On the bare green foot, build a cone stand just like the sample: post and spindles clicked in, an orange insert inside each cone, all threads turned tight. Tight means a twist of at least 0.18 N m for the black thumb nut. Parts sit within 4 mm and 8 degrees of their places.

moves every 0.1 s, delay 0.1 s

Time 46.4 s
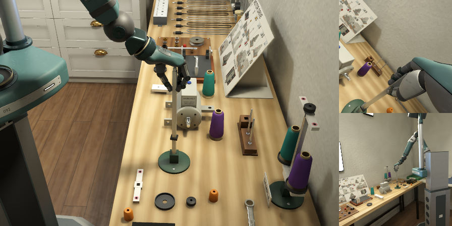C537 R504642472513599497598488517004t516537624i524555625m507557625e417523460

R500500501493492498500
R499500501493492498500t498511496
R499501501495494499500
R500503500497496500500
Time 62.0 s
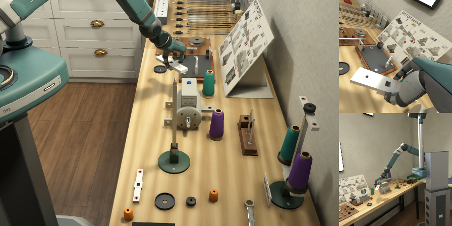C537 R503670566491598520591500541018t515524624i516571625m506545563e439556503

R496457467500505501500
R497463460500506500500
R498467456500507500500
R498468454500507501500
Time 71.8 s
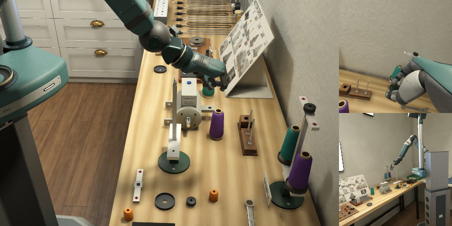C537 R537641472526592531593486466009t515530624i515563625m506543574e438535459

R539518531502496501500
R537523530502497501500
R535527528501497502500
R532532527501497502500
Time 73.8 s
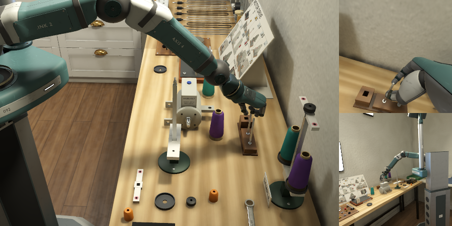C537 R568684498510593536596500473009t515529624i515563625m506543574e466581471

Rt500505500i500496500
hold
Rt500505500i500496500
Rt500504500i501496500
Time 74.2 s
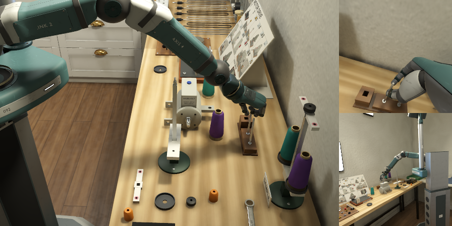C537 R568684498510593536596500473003t515534624i516560625m506543574e466581471

Rt500504500i501496500
Rt500504500i501496500
Rt500504500i500496500
hold
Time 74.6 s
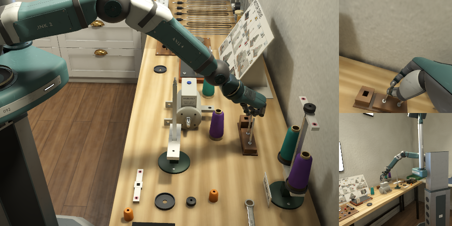C537 R568684498510593536596500473000t516538625i516556626m506543574e466581471

Rt500503499i500497499m500500499
Rt500507497i501493497m500500497
hold
R500495500t500509497i501492497m500500497
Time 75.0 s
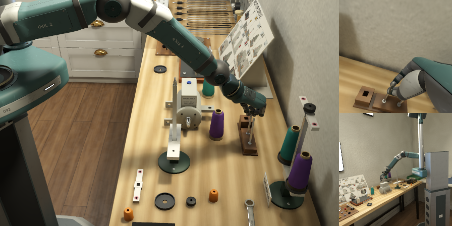C537 R568684498510593536596500473000t515538624i516555625m506544572e466581471

R500489500t501508498m500500497
R499484500m500500497
R499484500m500500497
R500489500
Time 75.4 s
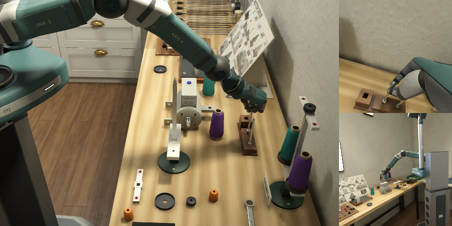C537 R568678498510593536596500473000t515539624i516555625m506544569e465577471

Rm500500497
hold
hold
R493487495500501500500m500500497
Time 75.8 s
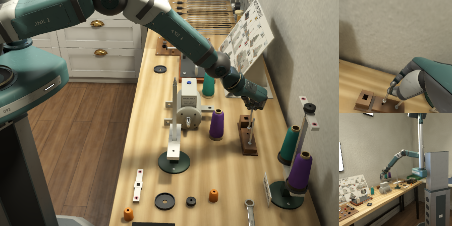C537 R568677498510593536596500473000t515539624i516555625m506544566e465576471

R486475488500502500500
R475470479500503500500
R465474473500504500500m500501499
R461478468500504500500
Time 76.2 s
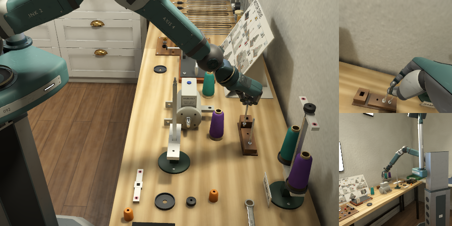C537 R558667489512593536595499469000t515539624i516555625m507544563e459560467

R460481466500505501500
R460482465500505501500
R460482466500506501500
R459484466500506501500
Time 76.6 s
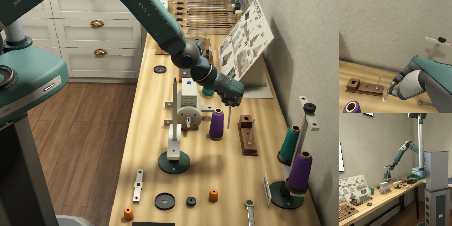C537 R542658475515592535592499462000t515539624i516555625m507545563e448545460

R457487467500506501500
R454494471500505500500
R451501475500505500500
R449506478500504501500
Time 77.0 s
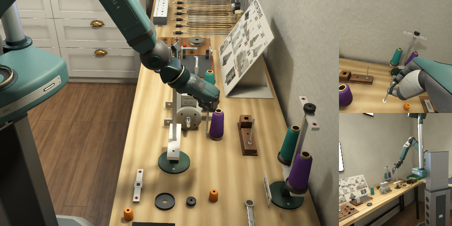C537 R523655462518592534589499454000t515539624i516555625m507545563e438535455

R450510481499504501500
R458513485500503501500
R469513490500503501500
R483508494
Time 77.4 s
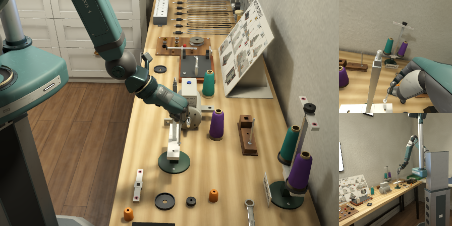C537 R505660456520593533586499449000t515539624i516555625m507545563e434532453

hold
hold
hold
R501504500
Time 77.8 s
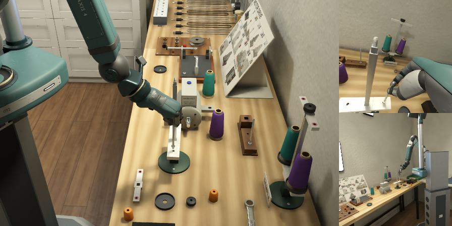C537 R504661455519593532586500449000t515539624i516555625m507545563e434532452

R501507501
R500507501
R500506500
R500506500
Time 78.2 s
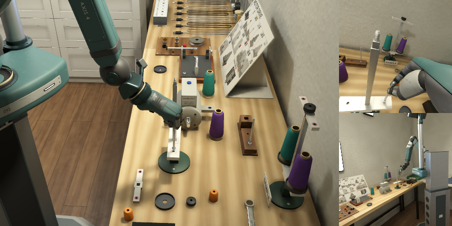C537 R504664455519593532586500449000t515539624i516555625m507545563e436534452

R500506500
R500506500
hold
hold
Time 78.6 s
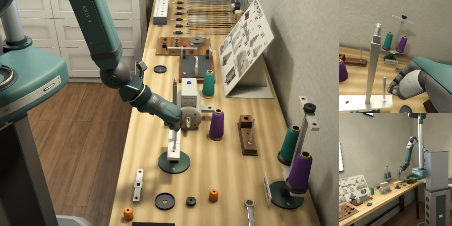C537 R504665455519593532586500449000t516541624i517552624m507545563e438535452

hold
Rt500502500i500499501m500499511
hold
Ri500498501
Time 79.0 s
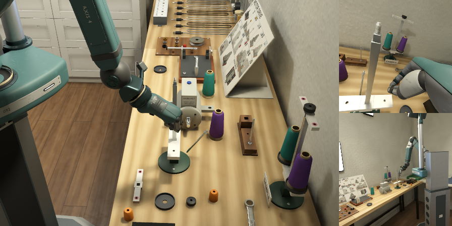C537 R504665455519593532586500449000t515541624i516553626m507543571e438535452

Rt500504499i501496499
Rt500505499m500500498
Rm500500497
Ri500496499m500500497
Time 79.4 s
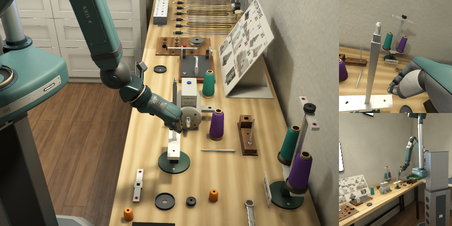C537 R504665455519593532586500449000t515541625i517553626m507544572e438535452

Rm500500497
Rt500505498
Ri501495498m500500498
hold
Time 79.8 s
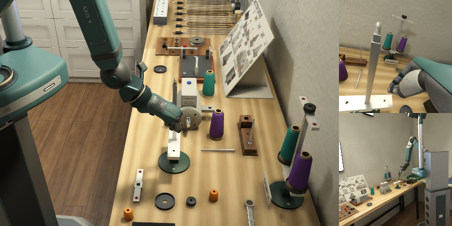C537 R504665455519593532586500449000t515541624i516552626m507544569e438535452

hold
Ri501496499 B503500500
B514500500
B499500500
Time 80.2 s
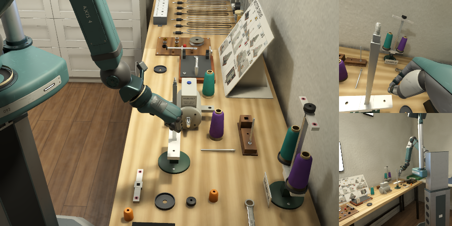C537 R505665454519593532586500449000t515542624i517553626m507544568e440535451

Rt500504499
hold
Ri500496499
hold
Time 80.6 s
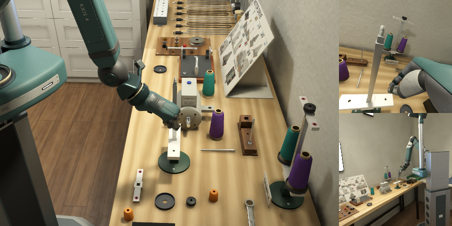C537 R504665455519593532586500449000t515541624i517553626m507544568e438535452

hold
hold
Ri501497499
hold
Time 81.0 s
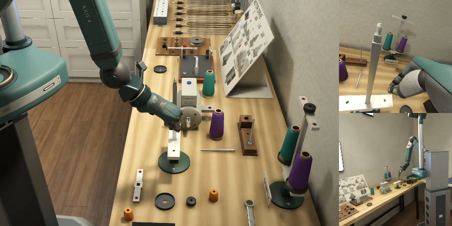C537 R504665456519593532586500449000t515541625i517552626m507544568e438535452

Rt501504498
Rt500503498i500499499
Rt500502499i500501500m500500502
Rt500504499i501500500m500500503
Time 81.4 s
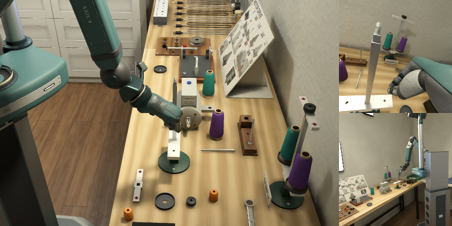C537 R504665455519593532586500449000t515539624i517550625m507544569e438535452

hold
Rt500504499i500501500
Rm500500501
Rt500503499
Rm500500501
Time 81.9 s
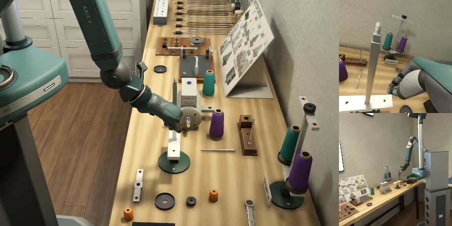C537 R504665455519593532586500449000t515539625i518550625m507544572e438535452

Ri500502500
hold
Rm500500501
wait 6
B505500500
B518500500
B533500501
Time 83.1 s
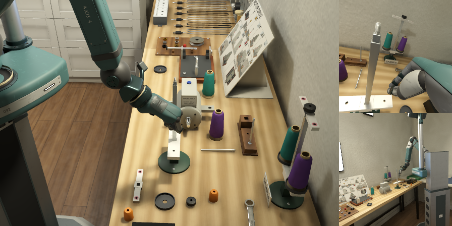C537 R506665454520593532586499449000t515539625i518550625m507544573e440535450

B541500501
Rt500503498 B537500501
B524500500
hold
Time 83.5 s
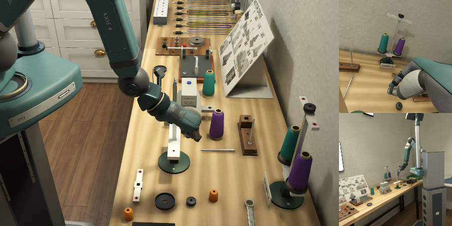C537 R519666445519593533586500449000t515539624i518550625m507544573e453535442

Rt500505498i500500499m500500498
Rm500500497
Rm500500497
Rm500500497
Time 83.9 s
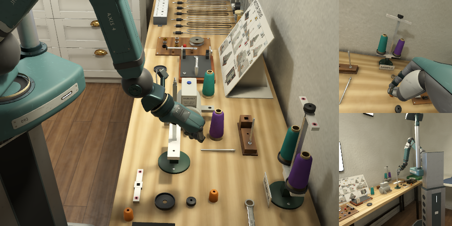C537 R518665446519593532586500449000t514539624i518549625m507544571e452535442

hold
hold
Rt500501500i500504501
Rt500494502i499516504m499499510
